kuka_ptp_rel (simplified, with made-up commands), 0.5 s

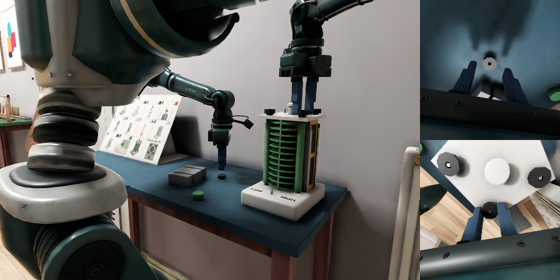R joints 103 56 -100 119 -83 87 171, 393 -218 244, 0 0 -100, 95 -32 0, 26. L joints 76 24 -103 96 -105 73 24, 421 67 50, -1 0 -100, -78 -62 1, 46. Torso joints 398. Base. Camera -184 -521 285, 67 72 -18, 73 -68 0

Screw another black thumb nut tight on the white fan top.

R: PTP_REL {A1 0.05, A2 -0.26, A3 -0.11, A4 -0.04, A5 -0.15, A6 0.22, A7 0.43}
R: GRIP(35.7)
L: PTP_REL {A1 -0.02, A2 -0.04, A3 0.00, A4 -0.09, A5 0.03, A6 0.00, A7 -0.06}
